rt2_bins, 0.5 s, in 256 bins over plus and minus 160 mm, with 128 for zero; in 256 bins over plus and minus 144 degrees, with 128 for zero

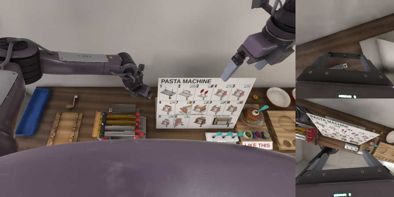R 376 -278 437, 0 0 -100, 34 -94 0, 110. L 490 38 98, 23 -10 -97, -40 -92 0, 101. Base. Head 0 63. Camera 119 -1 768, 45 0 -89, 0 -100 0

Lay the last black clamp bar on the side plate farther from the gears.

0 128 128 128 128 128 128 0 78 138 165 128 128 110 44 128 128 128 128 128
